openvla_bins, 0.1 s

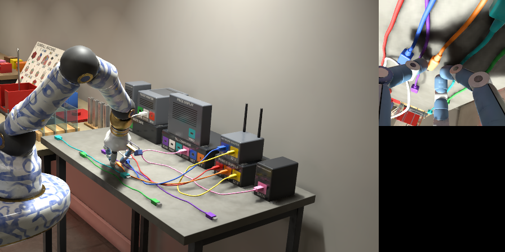R -259 121 1787, -21 71 67, -90 13 -42, 13, tips 0 -30 146, 6 2 145, -7 3 146. Base. Camera 653, 6 -96 -28

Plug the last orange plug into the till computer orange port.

128 129 128 128 128 128 17 128 127 128 128 128 128 128 128 128 128 128 128
